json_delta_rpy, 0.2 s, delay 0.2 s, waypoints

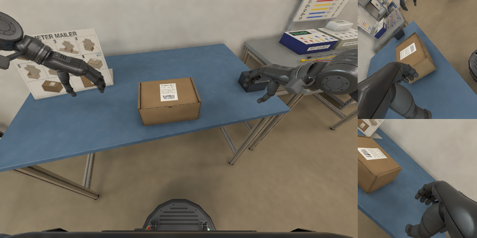R 469 -269 1073, 23 11 -97, 88 41 26, 60, tips 15 9 124, 21 84 125, 4 84 125, -12 84 122, -28 87 110. L 470 329 1074, 0 0 -100, -25 97 0, 80, tips 15 1 125, 21 -94 125, 4 -94 125, -13 -94 122, -28 -96 107. Base. Head 0 50. Camera 80 0 1401, 62 0 -78, 0 -100 0

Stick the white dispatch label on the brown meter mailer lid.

{"done": true}
